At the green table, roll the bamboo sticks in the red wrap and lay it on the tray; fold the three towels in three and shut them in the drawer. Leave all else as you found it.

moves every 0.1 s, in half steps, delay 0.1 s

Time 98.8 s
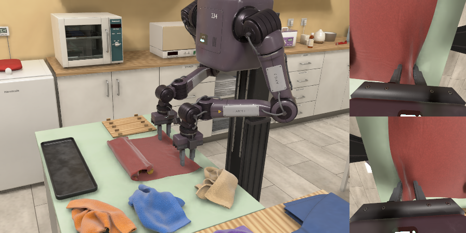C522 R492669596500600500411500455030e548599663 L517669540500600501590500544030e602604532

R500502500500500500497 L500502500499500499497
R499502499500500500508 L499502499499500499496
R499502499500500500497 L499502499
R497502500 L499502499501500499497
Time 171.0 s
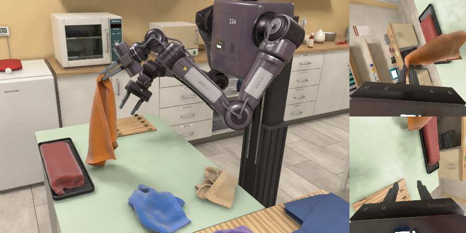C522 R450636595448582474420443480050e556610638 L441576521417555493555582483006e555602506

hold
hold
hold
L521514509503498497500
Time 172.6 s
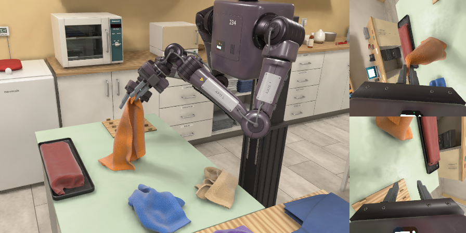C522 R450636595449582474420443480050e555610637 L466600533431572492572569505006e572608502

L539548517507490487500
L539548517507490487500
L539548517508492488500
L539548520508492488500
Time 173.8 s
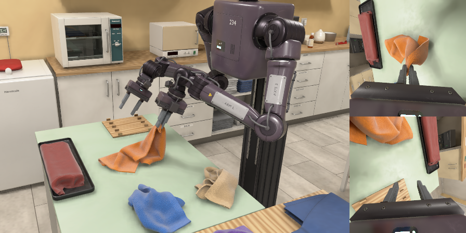C522 R450636595449582474420443480050e555610637 L489633545458590491586543529006e584610501

L534550516504492484500
L534550516502492486500
L534550516502492486500
L534550516504492484500
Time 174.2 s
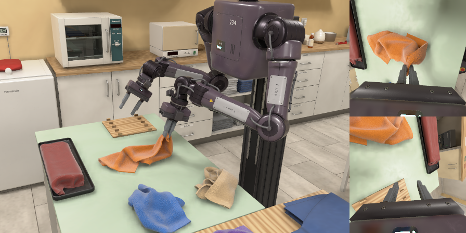C522 R450636595448582474420443480050e555610637 L496644549469595491588532535006e586611503

L534550516505490486500
L533550515504490487500
L531546513502492486500
L521526509
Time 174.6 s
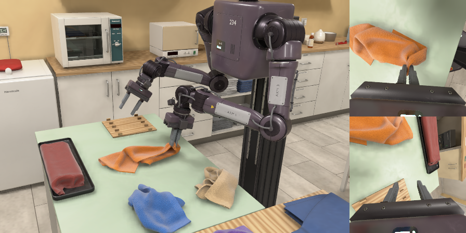C522 R450636595448582474420443480050e555610637 L503656552480598492588522542006e589612507

hold
hold
hold
L501500499501500499534
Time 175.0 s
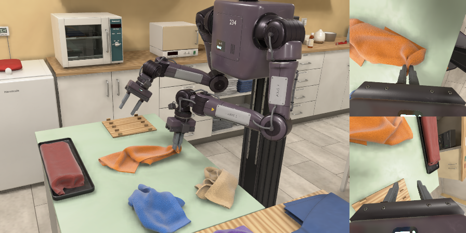C522 R450636595448582474420443480050e555610637 L506660553484598492588518544006e590612508

hold
hold
L503498500
hold
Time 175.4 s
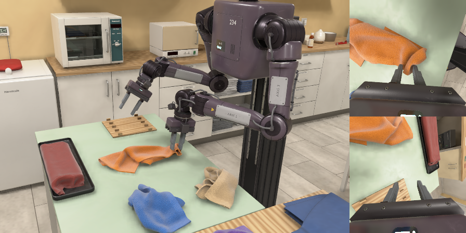C522 R450636595448582474420443480050e555610637 L506660553485599492588517544034e590612509

hold
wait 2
R498508482507496493500 L500482494
R495514462514492486500 L498466487
R492516454515490481500 L497460483
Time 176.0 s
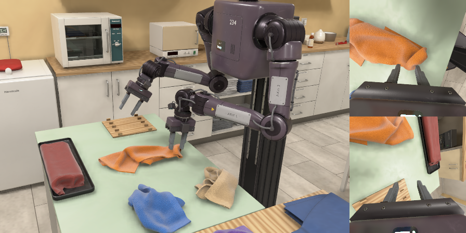C522 R450636594451583475419445478050e553611636 L506658553485599492588517544040e590612509

R490516455515490481500 L492462476
R486514448514492483500 L472470457499500501500
R480514445511494486500 L452478438
R476514444510494487500 L440484426500500503500
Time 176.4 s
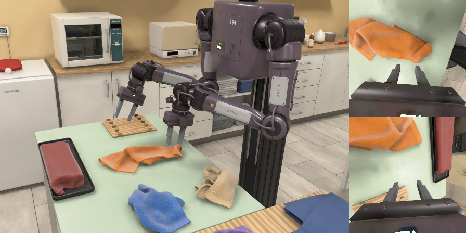C522 R447640583464592482415460467050e540613618 L502650547484598492588518544040e590612511

R473516444510494487500 L437486427499500504500
R475514443508494486500 L439486425
R477514443508494486500 L440484424
R476514441510496487500 L440484424497498503500
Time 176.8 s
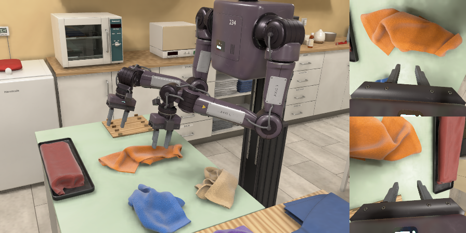C522 R440644571475596487413472460050e527611611 L488647530483598492588519544040e584613515

R478512448510496487500 L445484431
R487506471 L466490457
hold
R504496501500500500500
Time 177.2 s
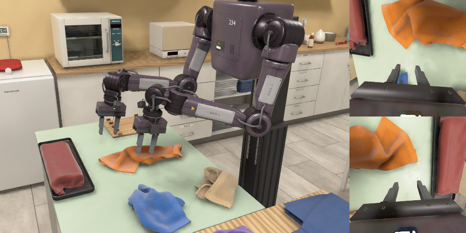C522 R435647560484598492412483456050e515607606 L476645516482598491588520544040e575611516

hold
hold
hold
hold
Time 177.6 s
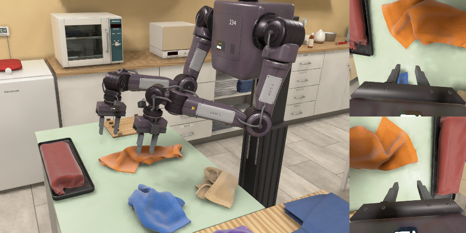C522 R436647560485599493412483456050e515607606 L477644516482598490587521544040e575611516

L501498501
R501498501
hold
hold
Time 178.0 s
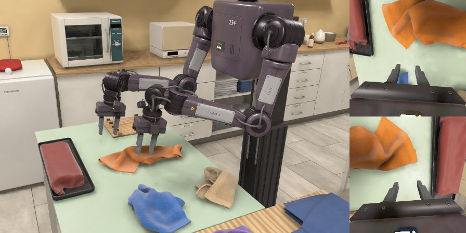C522 R435647560485599492412483456050e515607606 L477645516482598490587521544040e575611516

hold
B496498500
R503498500 B485493500
B471486500
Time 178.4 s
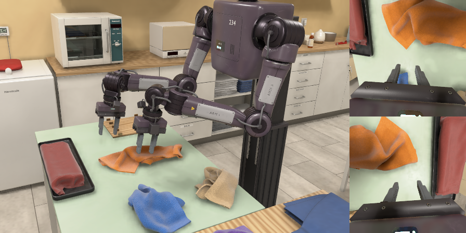C522 R436647560485599493412483456050e515607607 L477645517482598491587520544040e575611516

B460481500
B456478501
B458479501
B466483500
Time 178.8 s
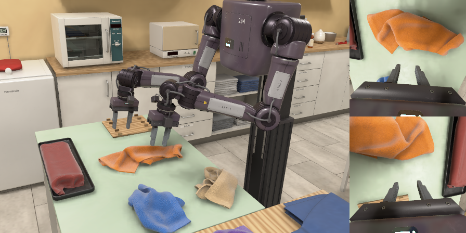C522 R449646576484598492412482456050e527607620 L490644533481598490587521544040e587611530

B480490500
hold
hold
hold
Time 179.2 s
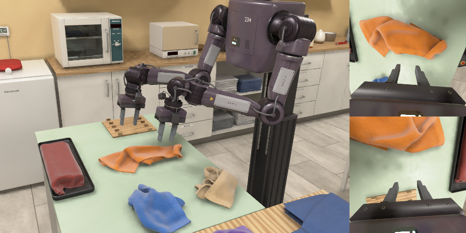C522 R453647583484598492412483456050e532607630 L495644540482598490587521544040e592611539

hold
hold
hold
hold
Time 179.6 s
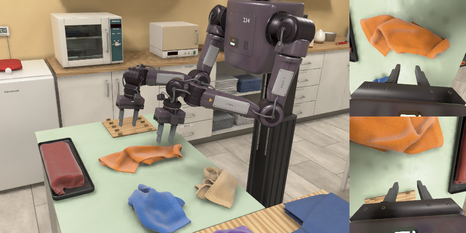C522 R453647582484598492412483456050e532607629 L494644539482598490587521544040e592611538

hold
hold
hold
R516504498501486499494 L491506495500500500494
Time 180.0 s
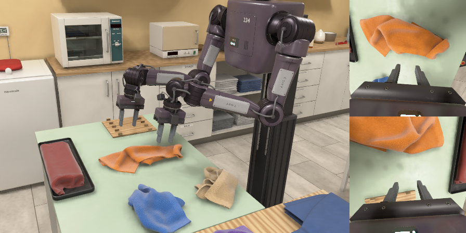C522 R452647582485599492412483456050e532607629 L494645539482598490587521544040e592611538

R527510495504472498500 L480514489
R528514491504466498500 L474518486
R527514490506466497500 L473518485
R527514492504466496500 L473518485501500499500
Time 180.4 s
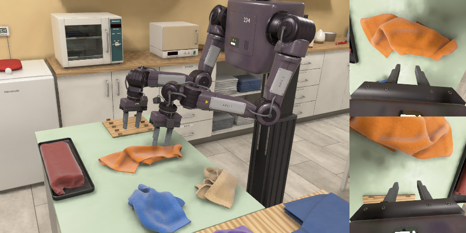C522 R457650581487599492423485438046e534607628 L489648537482598490587520544034e589610538

R528512494503466497496 L474516486501500499494
R530512495504468498500 L474516486
R530512492506466497500 L474518486500500500494
R528514494506466497500 L476518485
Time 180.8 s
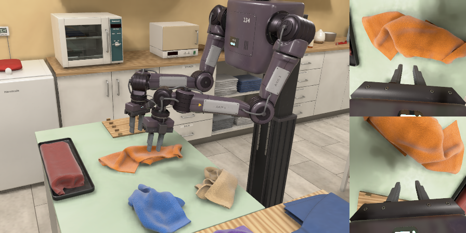C522 R463653579491599493441489420040e536607626 L483652533483598491588519544022e583609538

R527512492504468498500e506502500 L474518486500502500494
R528514494504468496500e510504501 L474516486
R528514494504466496500e508502500 L474516486501500501494
R528512494504466498500 L474516486
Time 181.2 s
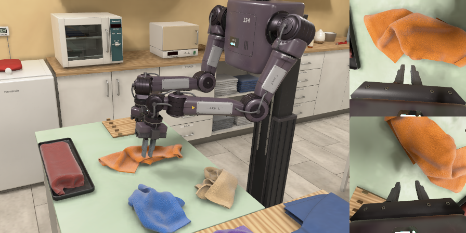C522 R469656578496600495463494407040e538608625 L477657530484598491588518544010e577606537

R528512494504466498500 L474518486500500500497
R527512495506468497500e503500500 L474516486
R527514495506468497500e501500501 L474516486500500500497
R528514494504466498500e500502503 L476516485
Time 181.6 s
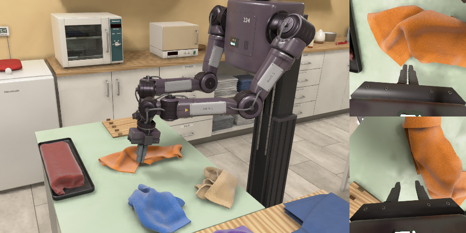C522 R474660576498600498488498401040e540608625 L471661527484598492588518544000e571603536

R525512494503468497500e502502504 L477516486501500499500
R516506498503482497500 L487510493
hold
R503498500 L503498500
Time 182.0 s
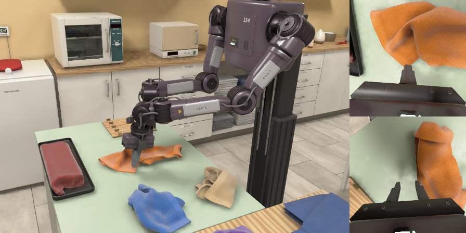C522 R478662575500600500506500400040e542609626 L466664525485599493588517544000e565598535

hold
hold
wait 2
R503496503 L503496503
hold
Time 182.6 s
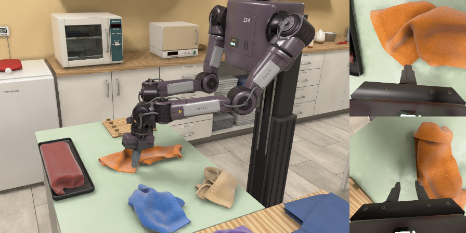C522 R478662575500600500506500400040e542609626 L466664525485599493588517544000e565598535

hold
hold
R503510497 L501508501
R504522496 L501516501
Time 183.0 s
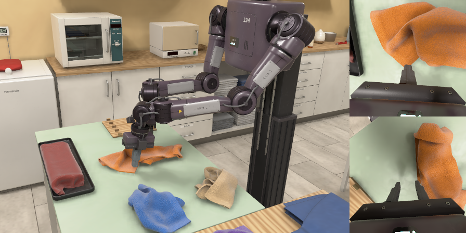C522 R479662575500600500506500400040e542609625 L466664525485599493588517544000e565599535

R504526498 L501520501
R506524497 L501518501
R507514484
R505502472
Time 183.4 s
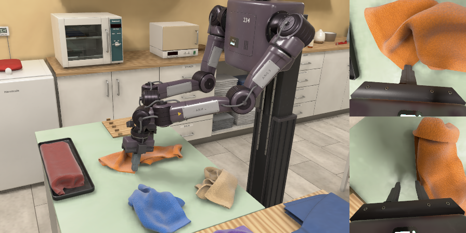C522 R479668574500600501506501400040e539609630 L466668525485599492588517544000e564598535

R503496465
R505498463
R506498464 L503500500
R504498467 L503500500
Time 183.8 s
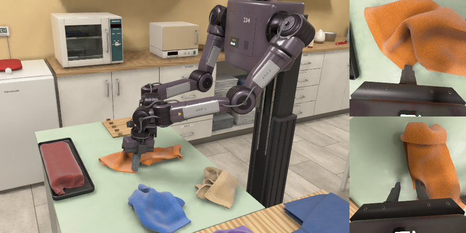C522 R480668566500600501506501400040e535608628 L466668525485599493588517544000e564598535

R502498480
R503498494
hold
hold
R501500501
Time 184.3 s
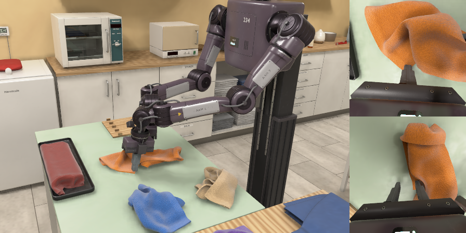C522 R480668563500600500506500400040e533606626 L466668525485599493588517544000e564598535

R501502501
R501504501
R503504503500502500500 L503498500499500501500
R506502520500514500500 L498500496497500503500
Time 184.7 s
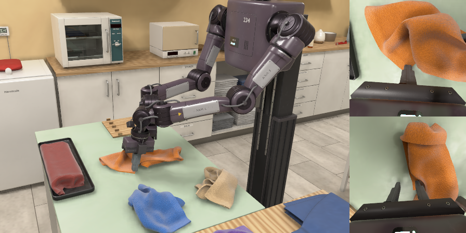C522 R480668563500600500506500400040e533606627 L466668525485599492588517544000e564598535

R509502539500526500500 L493500493499500504500
R510502551500532500500 L491498492497500506500
R511502552501534501500 L493498493497500506500
R511502549501534501500 L493498490497500506500
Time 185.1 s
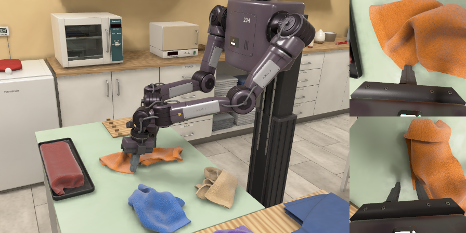C522 R481668570500600499486499401040e538609630 L464668524481598491587521544000e564598534

R511500549501532499500 L493500490497500506500
R510500551501532499500 L493500490497500506500
R510502548503534500500 L493498490497500506500
R510502548501534501500 L493498490497500506500
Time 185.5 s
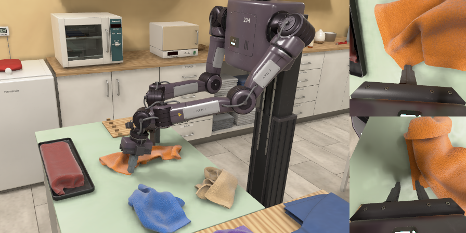C522 R483668581500600499462499407040e547612634 L462668522477597489587525543000e564598533

R511500546500534500500 L493498490497500506500
R508500547501534499500 L493498490497500506500
R509502545501534499500 L491498492496500507500
R511502544500532500500 L491498492
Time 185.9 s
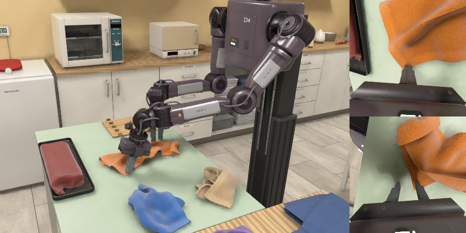C522 R485668590500600500440500420040e554613638 L460668519473595487585530543000e564597532

R509500545501532501500 L493498493497500506500
R508500544503534500500 L491498492497500506500
R507500542501534499500 L494500492497500506500
R507502542500532500500 L493500490497500506500
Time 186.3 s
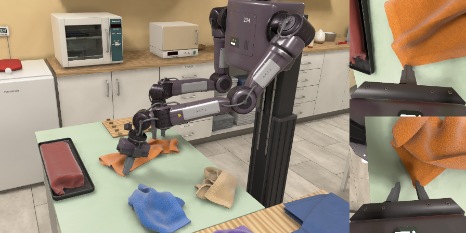C522 R486668600500600500422500438040e560613642 L458668518469594485584534542000e564597532

R507502539500530500500 L494500492497500506500
R505500527500520500500 L497498494
hold
hold
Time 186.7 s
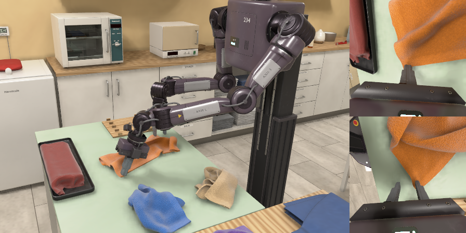C522 R487668606500600499412499453040e565613644 L457668516467593484583537541000e563597531

hold
hold
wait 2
Le493490482
Le491484469
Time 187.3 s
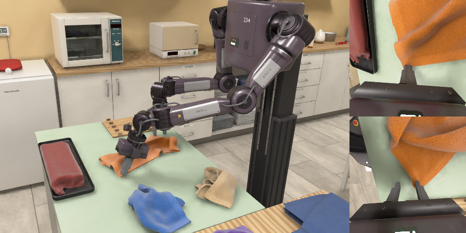C522 R487668606500600499412499452040e565613644 L457668516467593484583537541000e563597531

Le488482469
L503500500500500500500e485478472
Le482476475
Le480474478
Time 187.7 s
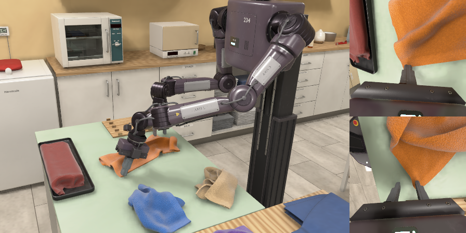C522 R487668606500600500412499452040e565613644 L457668516466593483583538541000e562594524

Le478472479
Le478470482
Le477468486
Le476468488
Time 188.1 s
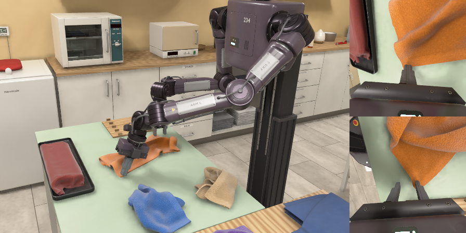C522 R487668606500600500412499452040e565613644 L457668516466593483583538541000e559588519

Le474468492
Le474468495
Le474466498
Le476468502
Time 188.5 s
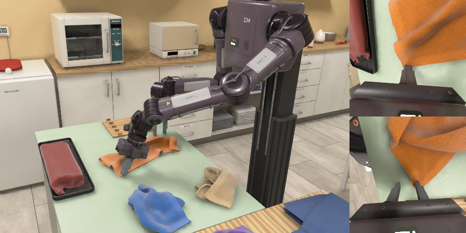C522 R487669606500600500412499452040e565613644 L457668516466593483583537541000e554582516

Le476470505
Le476470508
Le478472509
Le479472510
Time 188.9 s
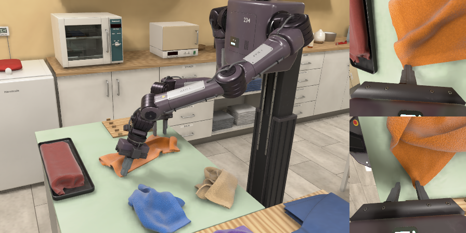C522 R487668606500600500412499452040e565613644 L457668516466593483583537541000e550575515

Le480474512
Le482476513
Le482476513
Le482478516
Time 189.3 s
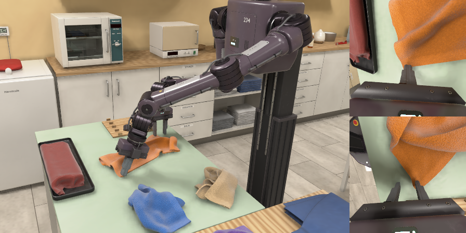C522 R487669606500600500412499452040e565613644 L457668516466593484583537541000e546569516

Le483478517
L509488508501500496500
L525466526504500490500e493466487
L539458546507500487500
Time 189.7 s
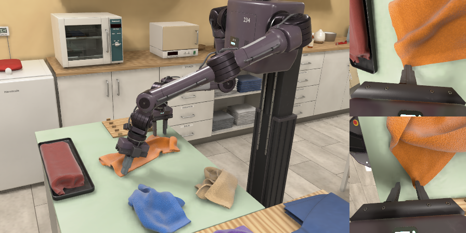C522 R487669606500600500412499452040e565613644 L458666518469594484584535542000e543564517

R503500500 L551474560508500486500
L555490572507500484500
L557496577507500484500
L557496577508500486500
